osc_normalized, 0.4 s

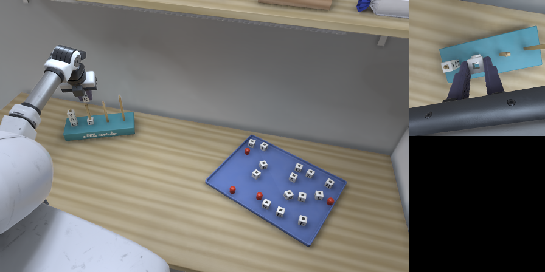R 826 442 169, 34 20 -92, 51 -86 0, 21. Base. Camera 91 -289 867, 69 26 -68, 36 -93 2

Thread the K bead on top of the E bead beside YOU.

[0.000, 0.042, -0.008, 0.015, -0.008, 0.009, 1.00, 0.000, 0.000, 0.000]
